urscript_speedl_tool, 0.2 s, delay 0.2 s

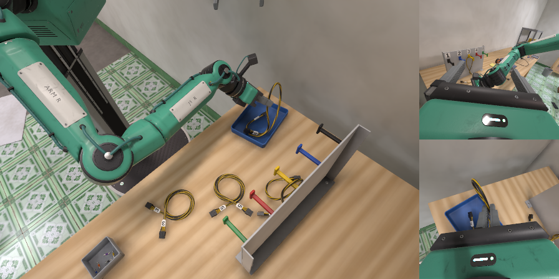R 120 644 540, 75 66 3, 35 -36 -87, 6. L 36 379 669, -11 7 -99, -99 3 11, 110. Camera 778, -9 84 53, 99 11 0

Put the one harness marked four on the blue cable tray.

speedl(in_tool([-0.033, -0.057, 0.022, 0.01, 0.12, -0.68]), a=5) # right
rq_move(254) # right
speedl(in_tool([0.000, 0.000, 0.000, 0.00, 0.00, 0.00]), a=5) # left
rq_move(0) # left
